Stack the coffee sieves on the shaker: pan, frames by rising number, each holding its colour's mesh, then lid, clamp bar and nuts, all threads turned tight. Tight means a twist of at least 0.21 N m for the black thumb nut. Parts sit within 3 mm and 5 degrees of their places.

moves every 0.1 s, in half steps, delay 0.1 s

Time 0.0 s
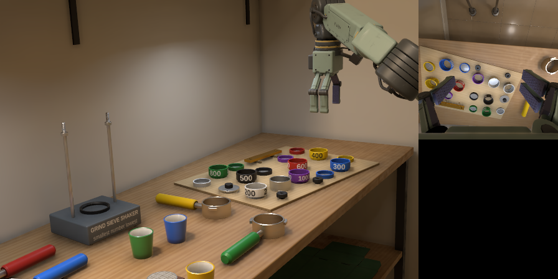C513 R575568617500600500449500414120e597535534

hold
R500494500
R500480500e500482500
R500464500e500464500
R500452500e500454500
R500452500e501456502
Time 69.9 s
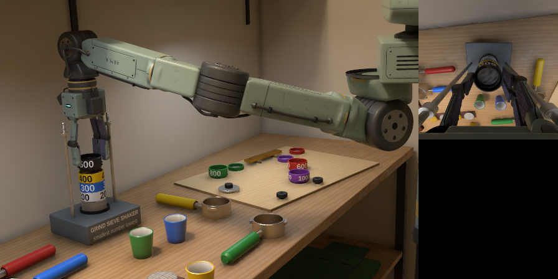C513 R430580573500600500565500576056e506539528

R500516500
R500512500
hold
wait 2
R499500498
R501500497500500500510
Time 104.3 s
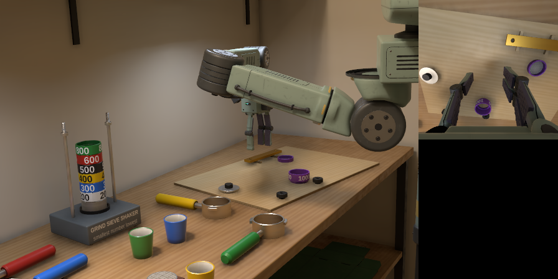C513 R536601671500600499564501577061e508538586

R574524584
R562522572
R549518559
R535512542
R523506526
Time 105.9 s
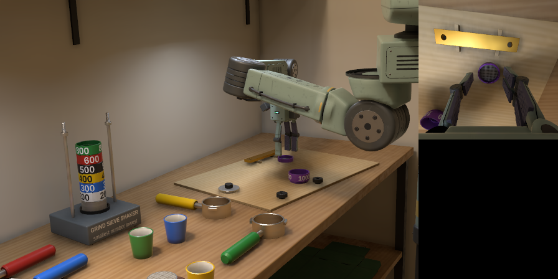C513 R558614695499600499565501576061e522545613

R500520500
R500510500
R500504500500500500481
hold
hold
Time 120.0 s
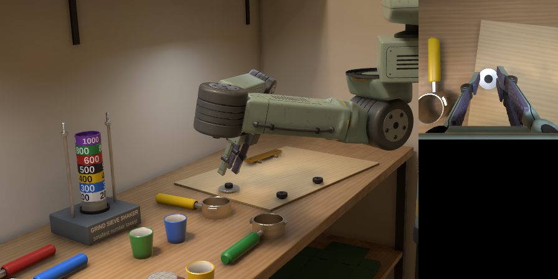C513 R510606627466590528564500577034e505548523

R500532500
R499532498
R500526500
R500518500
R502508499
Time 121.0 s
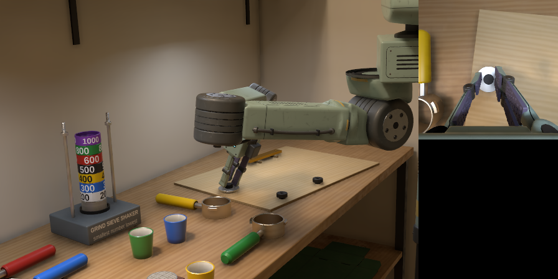C513 R510615627466590528564500576023e504553523

hold
R500484500
R495466496
R481444481
R464430463
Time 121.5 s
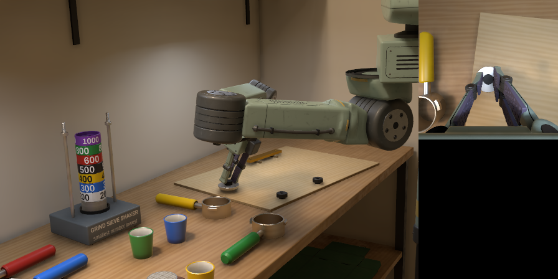C513 R510611627466590528564500577021e505551523

R443424443
R431426432
R427430425
R426432423
R424436424
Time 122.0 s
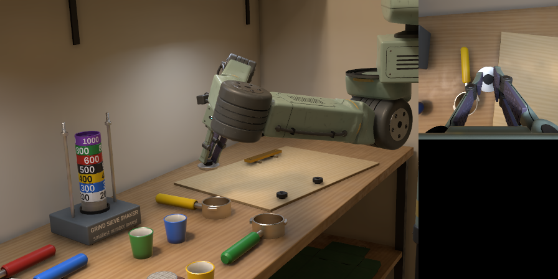C513 R496592612467590528564500577021e515546504

R423438423
R422440421
R422442421
R422444421
R421446419
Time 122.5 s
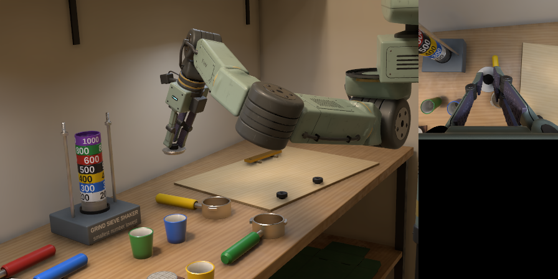C513 R475576591467590529564499577021e526546492

R422448421
R421450424
R425454433e496496505
R428460446
R431470467
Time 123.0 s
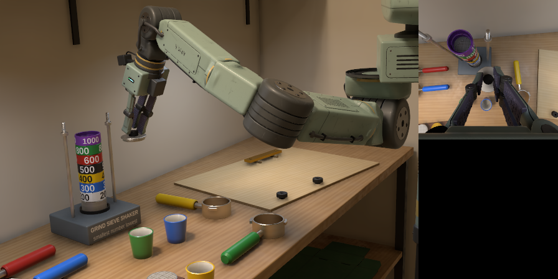C513 R455562570467590529564499576021e528545490

R431476486
R439484507
R446490519
R454496528
R460500531
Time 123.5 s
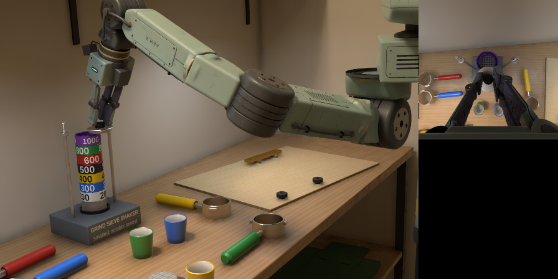C513 R438556567467590528564499576021e521541499

R468500528
R476498522
R488498512
R496500505
hold
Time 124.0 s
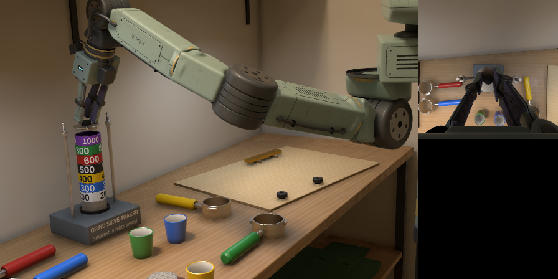C513 R430556573467590528564500577021e516540506

hold
R500510500
R501518502
R500520500
R502516499
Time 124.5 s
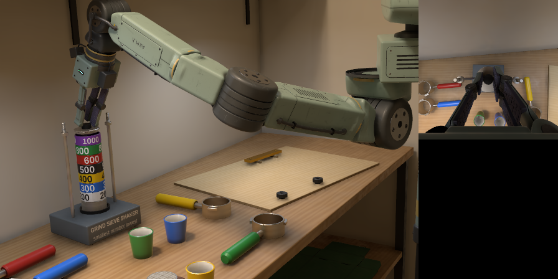C513 R430559573466590528564500577021e516541506

R502510499
hold
hold
R500500500500500500510
hold
hold
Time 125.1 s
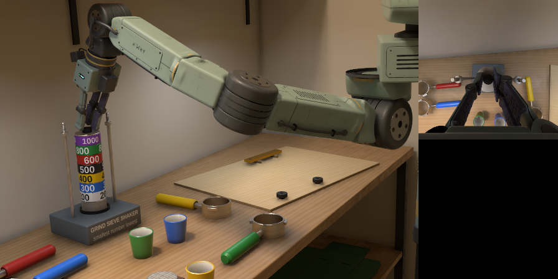C513 R430560573466590528564500577022e516542505

hold
hold
R508492493
R516486488
R528488481
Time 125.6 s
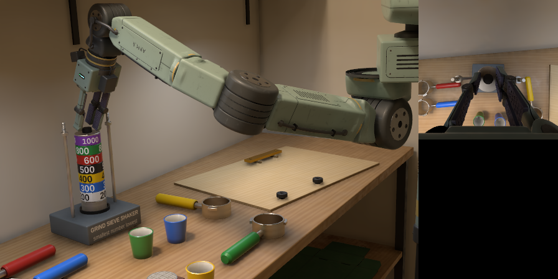C513 R431560573466590528564500577031e516542505

R539498479
R545508489
R548510506500500500500
R549514524
R549516536499502498500
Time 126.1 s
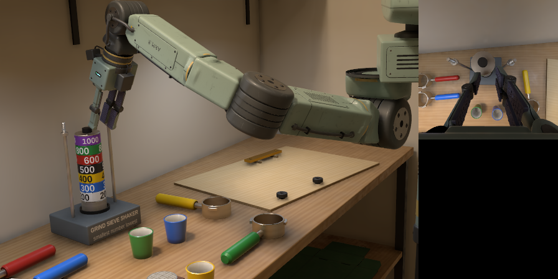C513 R441560570466590528564500577031e522543497

R547520547499508498500
R549522559500512500508
R556526574502518499500
R562530584502524499500
R567534595502530499500e473524525
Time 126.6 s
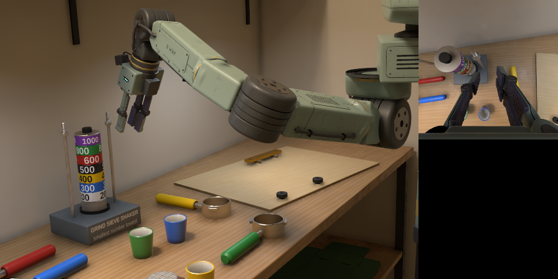C513 R454565584468590530570501572036e522544496

R568534597500534500500e469526530
R572534601501538502500
R571532599503538501500
R570532598502540499500
R570534598502542499500
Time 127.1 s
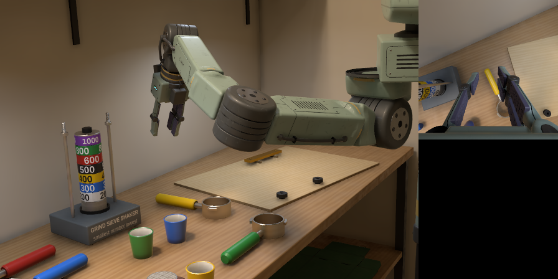C513 R473574610478589540588501547039e514550505

R573536598502546499500
R572534597502546499500
R570534598503546501500
R570532598503544501500
R571532595502544499500
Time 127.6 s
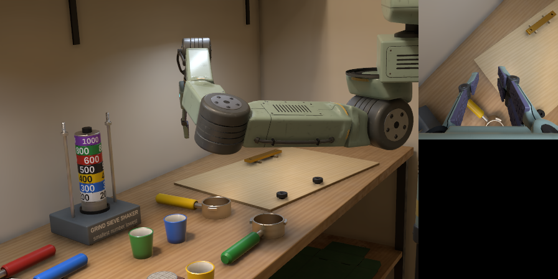C513 R492583636496589546600501507039e505555522

R572532597502544499500
R573534598502546499500e479534597
R569534596503544501500e485534600
R573536598503542498500e492526607
R572534597502538499500e499520603
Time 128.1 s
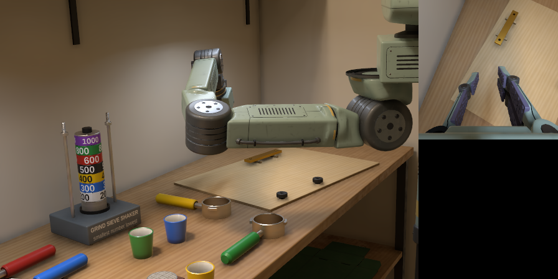C513 R511592662515588544594500467039e498562547

R572534597502536499500e506516606
R568532594503534501500e513516604
R566530591503530501500
R560528585502524499500
R553526573502518499500
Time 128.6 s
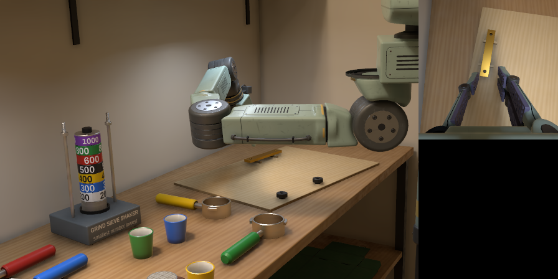C513 R530601687530588537578500438039e501566576

R543522560503514501500
R530514543503510501500
R515506526
R507502512
R502500503500500500500
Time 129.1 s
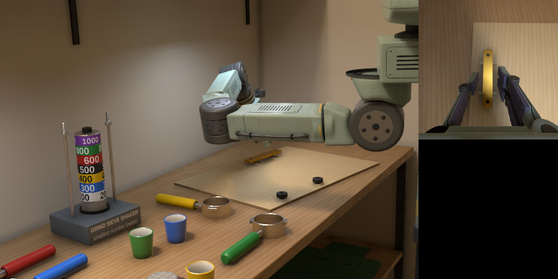C513 R540606701535587534570500429039e506568592

hold
hold
R500500500
hold
R500506500
R500514500
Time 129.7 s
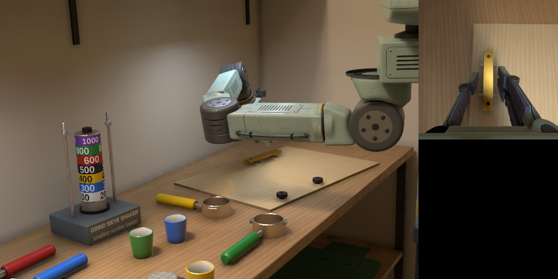C513 R540606702535587534570500429039e507568592

R498524501500502500500
R498532501
R500536500
R500532500
R499524498
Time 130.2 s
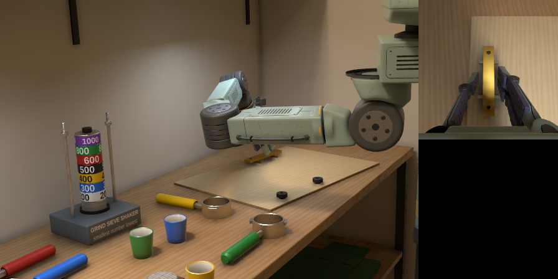C513 R540613702535587534569500428039e507571592

R499518498
R500510500
hold
R500500500500500500479
R500500500500498500500
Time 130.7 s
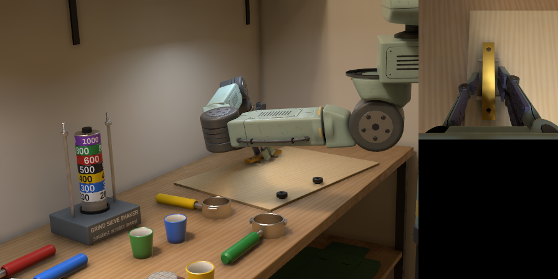C513 R540617702535587534569500428039e507573592

hold
hold
hold
hold
R500482500
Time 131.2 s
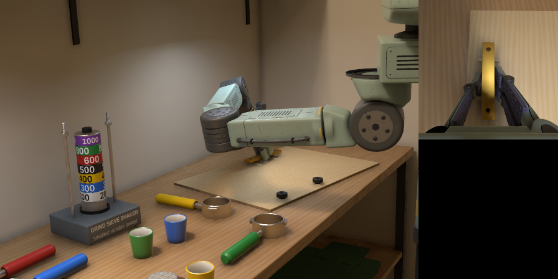C513 R540617702535587534570500429026e507573592

R496464498
R485440486
R470426469500500500490
R452412452500502500500
R441414440
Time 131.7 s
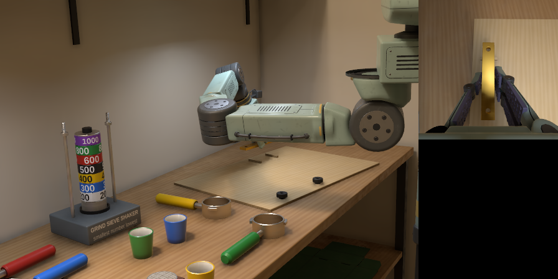C513 R536604697534587534570500429026e505568589

R435414434
R432416433500502500500
R435418434
R432418433500502500500
R433422435
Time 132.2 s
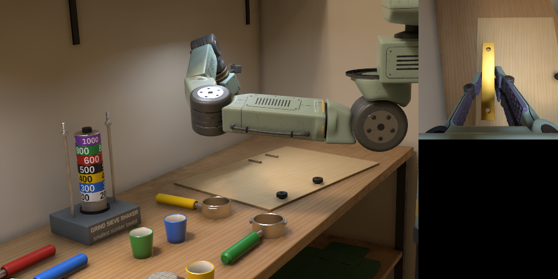C513 R519582680535587534569501428026e501558575

R437428438499502498500
R447440448
R459454459500502500500
R468466470
R481478481
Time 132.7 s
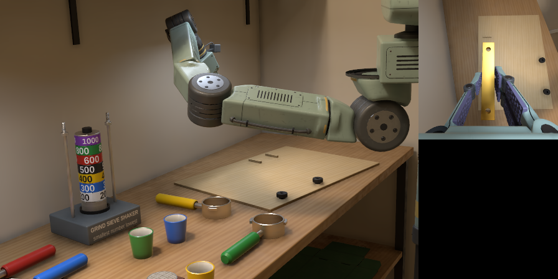C513 R505566666536587533568501426026e500551566

R492490491
hold
hold
hold
R500498500 B501502501
B503507503
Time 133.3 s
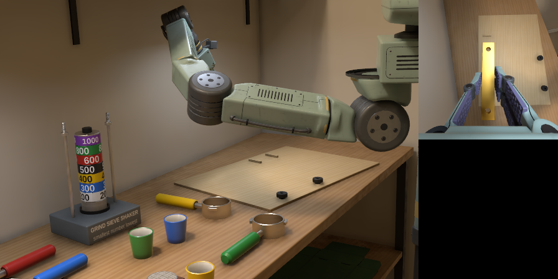C513 R503564665536587533568500426026e500549565

B507515507
B511523511
B515529514
B518535517
B519538518
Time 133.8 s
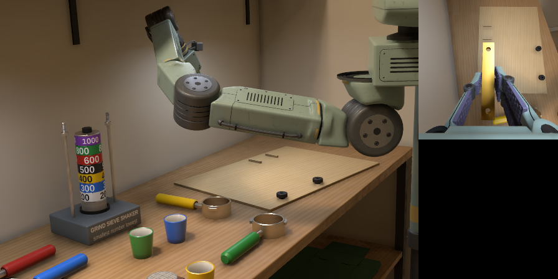C513 R491564650534587534570500429026e493549553

B520540519
B520540519
B519538518
B517534517
B514529514
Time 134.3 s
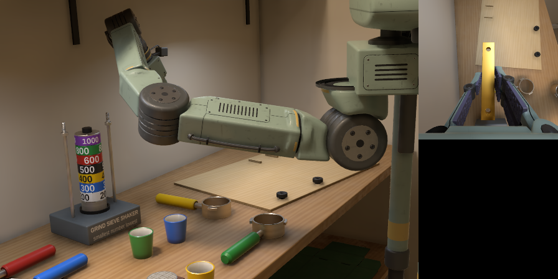C513 R469564622532587537575500434026e478549525

B511524511
B508516507
B504507504
hold
hold
